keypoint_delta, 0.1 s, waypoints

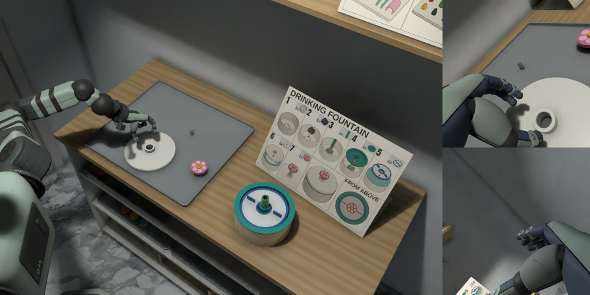R -73 851 166, 47 -16 87, 88 -4 -48, 81, tips 13 -10 103, 18 89 104, 3 90 105, -11 90 102. L -263 1114 1005, 17 96 -20, -75 -1 -66, 49, tips 13 -8 104, 20 -70 105, 6 -70 105, -8 -34 55. Camera 1193, 0 76 65, 100 0 0

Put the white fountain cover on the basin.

R501501499499499501499499501 L508537491496500498503500503t500500500i500500500m500499500r500501499
